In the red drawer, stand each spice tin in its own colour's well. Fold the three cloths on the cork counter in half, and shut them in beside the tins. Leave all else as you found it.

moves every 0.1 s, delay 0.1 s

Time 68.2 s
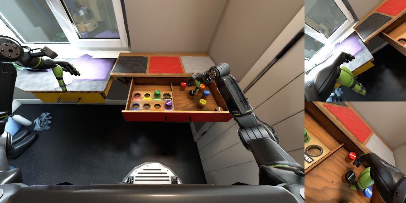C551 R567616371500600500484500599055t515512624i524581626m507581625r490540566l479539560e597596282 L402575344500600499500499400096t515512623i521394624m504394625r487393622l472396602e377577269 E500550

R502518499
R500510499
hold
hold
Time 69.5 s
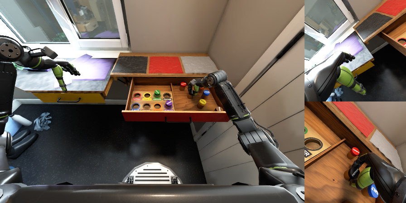C551 R568622372500600500484500599036t515520625i524570626m507571625r490540566l479539560e597598280 L402575344500600499500499400096t515512623i521394624m504394625r487393622l472396602e378577269 E500550

Rt500503499i500498499m500499499
Rt501511498i499496499m500497499r500500498l500501498
Rt501518496i499494498m499495498r500500497l501500497
Rt502519496i499492498m499493498r500500497l501500497
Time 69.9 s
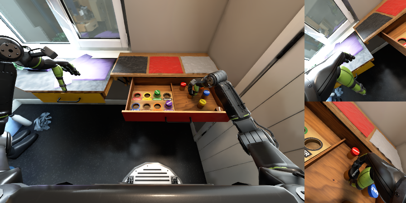C551 R568622371500600500484500599034t515521624i524569626m506570625r490540564l479539558e597598280 L402575344500600499500499400096t515512623i521394624m504394625r487393622l472396602e378577269 E500550

Ri499490497m500492497r500500497l501501497
Rr500500497l501500497
Rm500492498r500500497l500500498
Rr500500497l500500498
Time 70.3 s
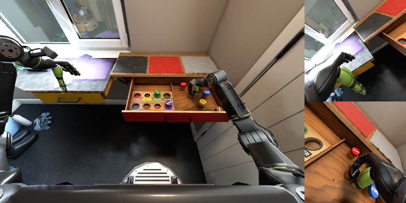C551 R568622371500600500484500599033t515521624i524569625m506570625r490540561l479539555e597598280 L402575344500600499500499400096t515512623i521394624m504394625r487393622l472396602e378577269 E500550

hold
R500495499t501518496r500501497l500501498
R500488499
R500481500
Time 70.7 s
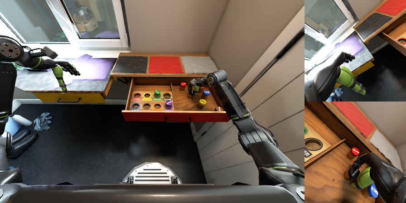C551 R567620371500600500484500599033t515521624i524568625m506570625r491541558l479540552e597597281 L402575344500600499500499400096t515512623i521394624m504394625r487393622l472396602e377577269 E500550

R500476499r499501499l500501499
R494474499
R483474499
R473481498500499500500r500501499l500501499
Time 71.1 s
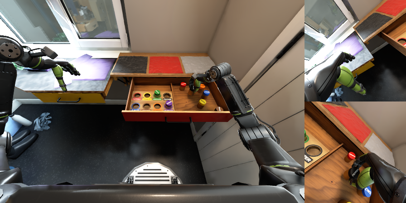C551 R564610371500600500484500599033t515521624i524568625m506570625r490542557l478541552e596594285 L402575344500600499500499400096t515512623i521394624m504394625r487393622l472396602e377577269 E500550

R469490498
R468497498500499500500
R466499498
R465499498500499500500
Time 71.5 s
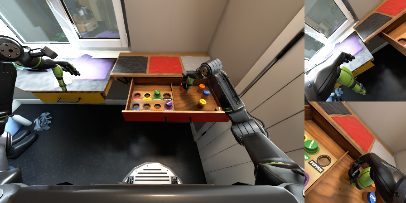C551 R550608371500600500483500599033t515521624i524568625m506570625r490542556l478542551e589594289 L402575344500600499500499400096t515512623i521394624m504394625r487393622l472396602e378577269 E500550

R464499498500498501500
R465498498
R467498498500499500500
R470502499
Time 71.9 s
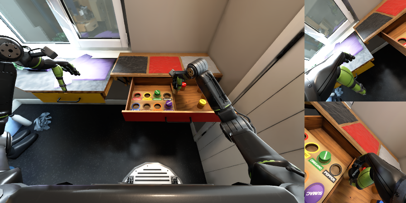C551 R535608370500600500481500598033t515521624i524568625m506570625r490542556l478542551e581595293 L402575344500600499500499400096t515512623i521394624m504394625r487393622l472396602e378577269 E500550

R473509499
R479514498
R490514498
R498510499
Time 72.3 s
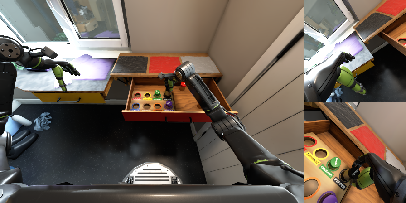C551 R526613370500600500481500598033t515521624i524568625m506570625r490542556l478542551e575597294 L402575344500600499500499400096t515512623i521394624m504394625r487393622l472396602e378577269 E500550

R501504500
R501501499
hold
hold
R501499498
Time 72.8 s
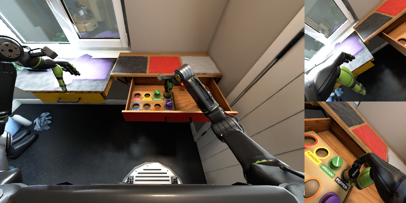C551 R526615370500600500481500598033t515521624i524568625m506570625r490542556l478542551e575598293 L402575344500600499500499400096t515512623i521394624m504394625r487393622l472396602e378577269 E500550

R501500498
R501502498
R501503499
R501504499
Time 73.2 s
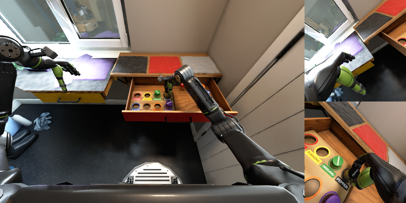C551 R526616370500600500481500598033t515521624i524568625m506570625r490542556l478542551e575599293 L402575344500600499500499400096t515512623i521394624m504394625r487393622l472396602e378577269 E500550

R501506499
R501507500
R501507500
R500507499
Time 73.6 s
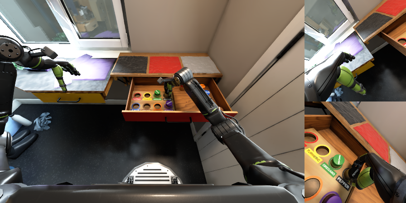C551 R526619370500600500481500598033t515521624i524568625m506570625r490542556l478542551e576600292 L402575344500600499500499400096t515512623i521394624m504394625r487393622l472396602e378577269 E500550

R500506499
hold
R501500499
hold
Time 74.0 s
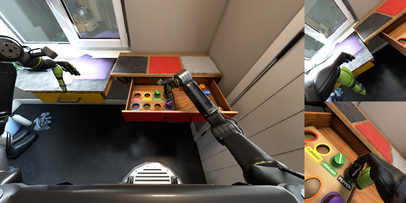C551 R526621370500600500481500598033t515521624i524568625m506570625r490542556l478542551e575601291 L402575344500600499500499400096t515512623i521394624m504394625r487393622l472396602e378577269 E500550

hold
Rt501513498i499493499m500494498
Rt500504499i500498499m500498499
Rt500499500i500501500m500501500
Rt500497500i500503500m500503500
Rt500496500i500505500m500505500
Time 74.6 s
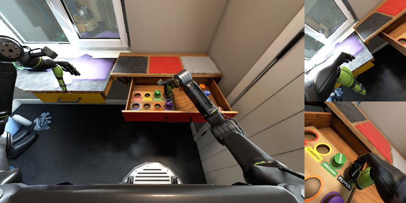C551 R526621370500600500481500598036t515519624i524570625m506571625r490542556l478542551e576601291 L402575344500600499500499400096t515512623i521394624m504394625r487393622l472396602e378577269 E500550

Rt500490500i500512500m500511500r500500503l501498502
Rt500494500i500510500m500509500r500499504l501497504
Ri500506500m500505500r500498507l500499504
Rr500500504l500499503
